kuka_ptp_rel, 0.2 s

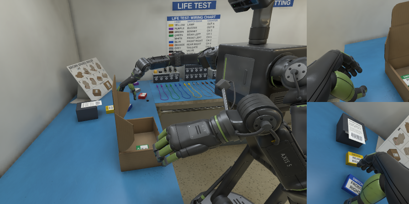R joints 59 75 -60 108 50 -71 60, 500 -421 995, 3 -1 -100, 91 -41 3, 81, tips 15 -1 125, 21 95 126, 4 95 125, -12 95 122, -28 96 107. L joints 21 31 10 126 54 -86 28, 472 229 1077, 22 -50 -84, -97 1 -26, 30, tips 15 -24 124, 21 -70 126, 4 -69 125, -13 -69 121, -27 -72 109. Torso joints 463. Base. Camera 604 586 1365, -24 -90 -38, -96 27 -4

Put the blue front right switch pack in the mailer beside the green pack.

R: PTP_REL {A1 -2.39, A2 1.33, A3 -0.17, A4 -6.43, A5 2.40, A6 5.37, A7 -4.25}
R: GRIP(81.5)
L: PTP_REL {A1 -0.06, A2 0.02, A3 0.07, A4 0.13, A5 0.04, A6 -0.03, A7 0.04}
L: GRIP(30.5)
